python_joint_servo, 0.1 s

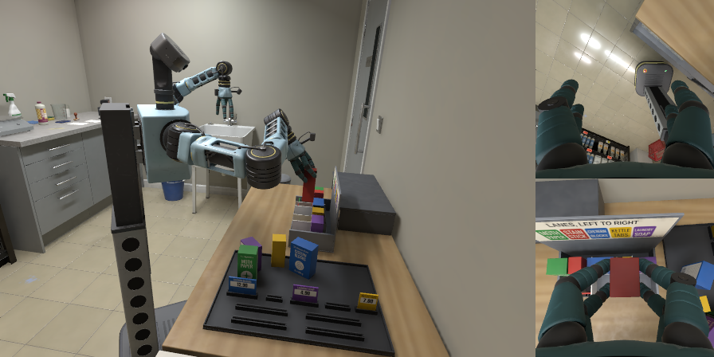R joints 80 60 -69 124 -124 107 0, 492 -288 1095, 47 -35 -81, -59 -80 1, 27, tips 19 -22 130, 19 21 131, -19 22 131, -19 -22 131. L joints 144 73 -112 105 -67 115 -56, 381 360 1220, 0 0 -100, 0 -100 0, 112, tips 19 66 131, 19 -66 131, -19 -66 131, -19 66 131. Torso joints 733. Base. Camera -73 -1109 1431, 41 85 -34, 90 -42 4
right.servo_j([1.396, 1.054, -1.198, 2.166, -2.163, 1.860, -0.006])
right.gripper.move(0.027)
right.move_thumb(0.019, -0.022, 0.130)
right.move_index(0.019, 0.021, 0.131)
right.move_middle(-0.019, 0.022, 0.131)
right.move_ring(-0.019, -0.022, 0.131)
left.servo_j([2.522, 1.269, -1.953, 1.829, -1.161, 2.011, -0.972])
left.gripper.move(0.112)
left.move_thumb(0.019, 0.066, 0.131)
left.move_index(0.019, -0.066, 0.131)
left.move_middle(-0.019, -0.066, 0.131)
left.move_ring(-0.019, 0.066, 0.131)
torso.move(0.733)
base.move(0.000, 0.000, 0.000)

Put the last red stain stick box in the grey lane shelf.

right.servo_j([1.506, 0.753, -1.308, 1.938, -2.180, 1.880, 0.054])
right.gripper.move(0.012)
right.move_thumb(0.019, -0.014, 0.128)
right.move_index(0.019, 0.010, 0.127)
right.move_middle(-0.019, 0.010, 0.127)
right.move_ring(-0.019, -0.010, 0.127)
left.servo_j([2.522, 1.272, -1.953, 1.831, -1.160, 2.012, -0.972])
